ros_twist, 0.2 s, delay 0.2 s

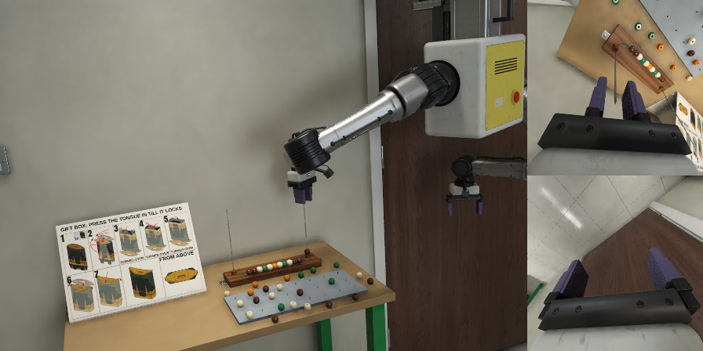R 140 -220 850, 0 0 -100, 78 62 0, 94. L 446 319 998, 0 0 -100, -10 99 0, 27. Base. Camera -705 1537 1503, 72 -65 -24, -69 -72 -9

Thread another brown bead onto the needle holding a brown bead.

right_twist: {linear: {x: 0.000, y: 0.000, z: 0.000}, angular: {x: 0.00, y: 0.00, z: 0.00}}
right_gripper: {position: 0.094}
left_twist: {linear: {x: -0.123, y: -0.009, z: 0.005}, angular: {x: 0.00, y: 0.00, z: 0.05}}
left_gripper: {position: 0.034}
cmd_vel: {linear: {x: 0.000, y: 0.000}, angular: {z: 0.00}}
